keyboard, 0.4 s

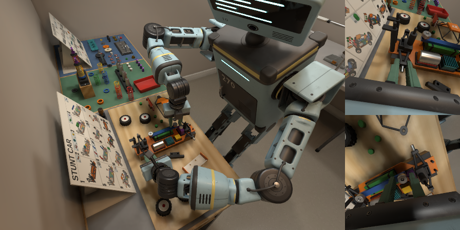R 38 642 543, 0 100 0, 97 0 23, 32. L -74 682 387, -40 53 75, 88 0 47, 16. Base. Camera 742, 3 73 68, 100 -4 0

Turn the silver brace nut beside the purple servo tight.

R> x32 L> x16
